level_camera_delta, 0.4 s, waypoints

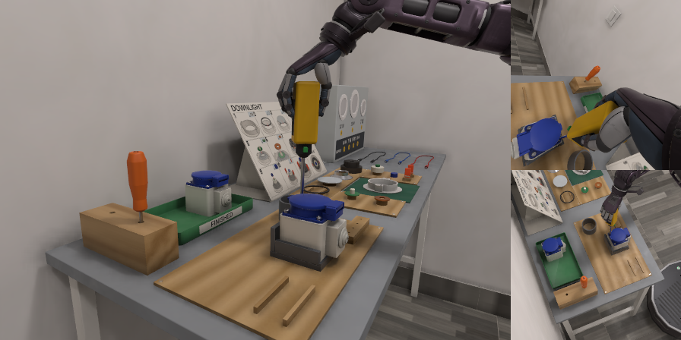R 88 26 577, 2 100 2, -100 2 2, 37, tips 12 14 104, 17 64 105, 3 64 105, -11 65 102, -23 60 92. Base. Camera 283, 0 23 97, 100 0 0

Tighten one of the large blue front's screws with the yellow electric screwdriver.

R500501500501500499485t500521495i500490498m500493499r501497500l500500500 B500500500
